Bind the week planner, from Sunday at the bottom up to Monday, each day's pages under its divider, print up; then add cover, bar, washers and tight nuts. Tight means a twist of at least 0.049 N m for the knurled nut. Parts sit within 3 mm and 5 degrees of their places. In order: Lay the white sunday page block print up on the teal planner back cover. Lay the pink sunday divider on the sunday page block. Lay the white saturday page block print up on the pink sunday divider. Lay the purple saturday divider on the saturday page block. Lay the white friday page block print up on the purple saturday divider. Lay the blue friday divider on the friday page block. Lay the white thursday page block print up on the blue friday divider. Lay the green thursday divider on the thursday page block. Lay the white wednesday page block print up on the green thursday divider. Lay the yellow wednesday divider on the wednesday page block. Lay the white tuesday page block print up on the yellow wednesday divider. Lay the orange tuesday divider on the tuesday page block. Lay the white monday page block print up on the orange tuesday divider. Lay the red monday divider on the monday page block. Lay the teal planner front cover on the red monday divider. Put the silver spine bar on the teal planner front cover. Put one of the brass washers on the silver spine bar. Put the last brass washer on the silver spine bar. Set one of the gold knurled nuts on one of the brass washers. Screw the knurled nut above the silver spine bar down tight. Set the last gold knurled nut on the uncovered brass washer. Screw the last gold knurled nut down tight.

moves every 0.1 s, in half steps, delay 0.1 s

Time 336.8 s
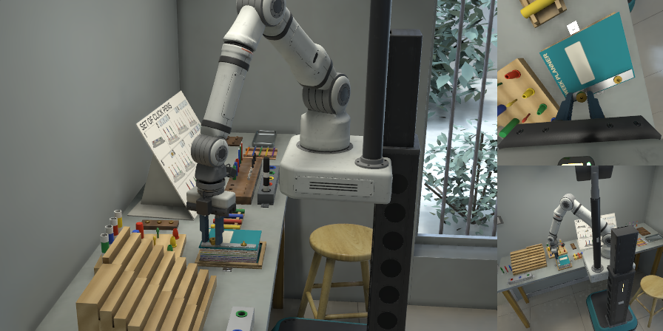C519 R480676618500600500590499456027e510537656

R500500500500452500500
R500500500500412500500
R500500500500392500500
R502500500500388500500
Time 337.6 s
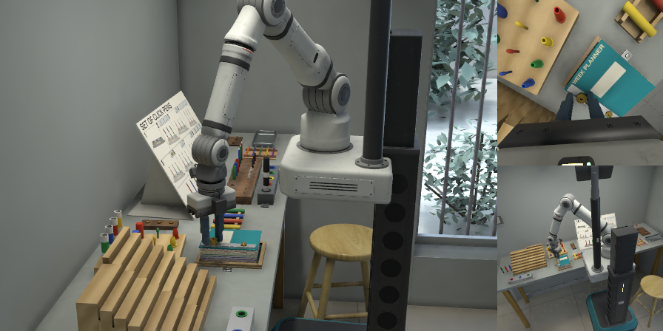C519 R480676618500600500576500565027e510537656

R500500500500388500500
R500500500500388500500
R500500500500388500500
R500500500500388500500
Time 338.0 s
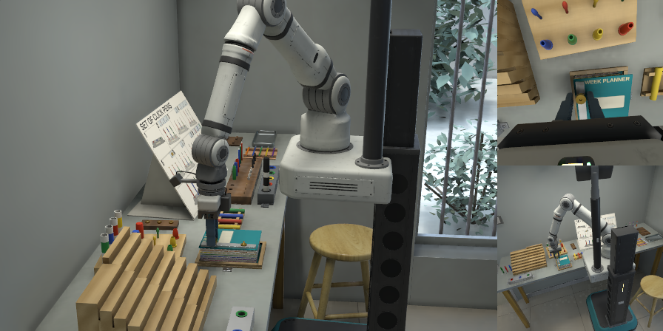C519 R480676618500600500503500600027e510537656

R500500500500388500500
R500500500500388500500
R500498500500388500500
R500498500500388500500
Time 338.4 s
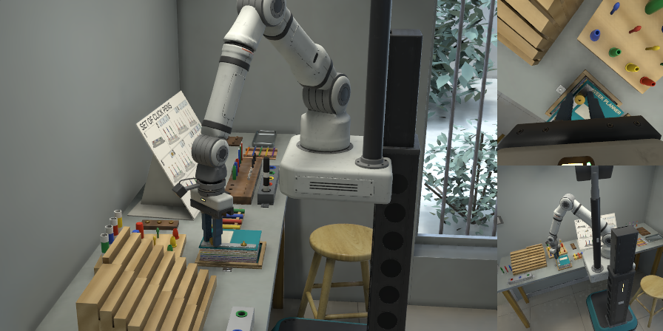C519 R480676618500600500428501569027e510537656

R500500500500388502500
R500500500500388502500
R500500500500388500500
R500500500500388500500
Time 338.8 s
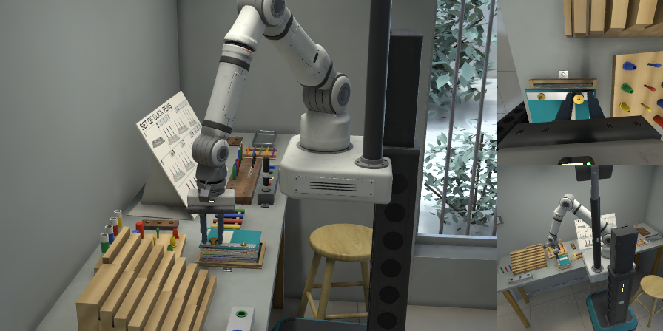C519 R480676618500600500400500493027e510537656

R500500502500388500500
R500500502500388500500
R500498500500388500500
R500500500500388500500
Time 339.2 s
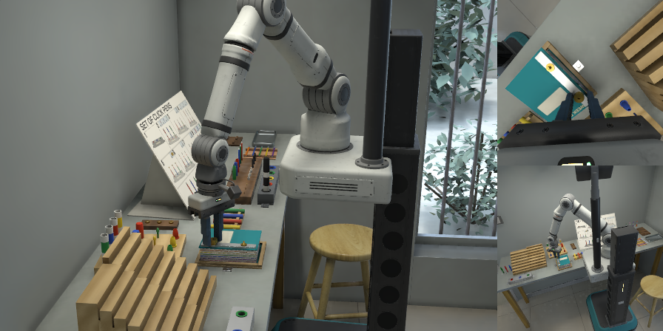C519 R480676618500600500438500422027e510537656

R500500500500386502500
R500500500500386502500
R500498500500388500500
R500500500500396500500
